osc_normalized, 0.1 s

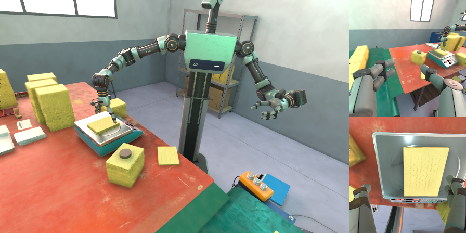R 387 -604 980, -2 2 -100, -58 -82 0, 126, tips 0 -85 140, 12 84 140, -12 84 141. L 575 209 1200, 35 -91 -24, -93 -36 0, 54, tips 0 36 146, 12 -35 146, -12 -35 147. Camera 1373 -211 1591, -87 2 -50, -2 100 9

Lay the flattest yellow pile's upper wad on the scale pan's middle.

[0.033, 0.033, 0.034, -0.014, -0.017, 0.018, -1.00, 0.000, 0.000, 0.000, 0.000, 0.000, 0.000, 0.000, 0.000, 0.000, 0.000, 0.000, 0.000, 0.000, 0.000, 0.000, 0.16, 0.000, 0.000, 0.000, 0.000, 0.000, 0.000, 0.000, 0.000, 0.000]
